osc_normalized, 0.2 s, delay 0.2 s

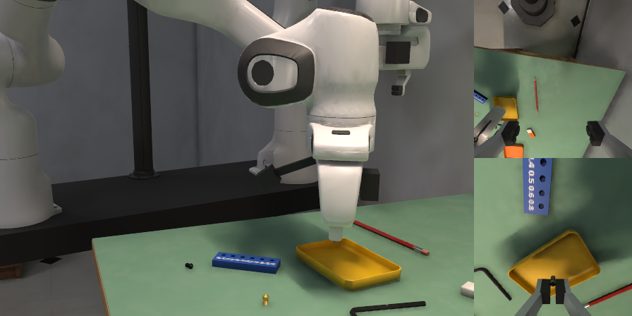R 699 -15 57, -1 0 -100, -78 63 0, 6. L 543 197 225, 0 0 -100, 0 100 0, 80. Camera 1220 -450 294, -86 47 -21, 48 88 0

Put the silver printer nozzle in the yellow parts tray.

[0.007, 0.008, -0.081, -0.002, -0.009, 0.025, 1.00, 0.000, 0.002, 0.000, 0.000, 0.000, 0.001, -1.00]
